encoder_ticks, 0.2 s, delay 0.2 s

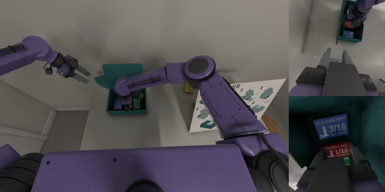R joints 91 -4 61 80 -64 -72 13, 424 91 19, 0 0 -100, 100 0 0, 77. L joints 133 63 34 97 -21 -76 -59, 501 296 204, -1 -50 -87, -100 1 0, 40. Torso joints 780. Base. Head -2 61. Camera 115 -2 678, 48 -2 -88, -4 -100 0
3083,1998,2737,2963,1321,1232,2192,77,3558,2765,2440,3153,1807,1189,1382,40,780,0,0,2048,2023,2745

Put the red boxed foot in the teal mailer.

3083,1999,2736,2963,1322,1233,2192,92,3557,2765,2440,3153,1807,1189,1382,40,780,0,0,2048,2025,2744
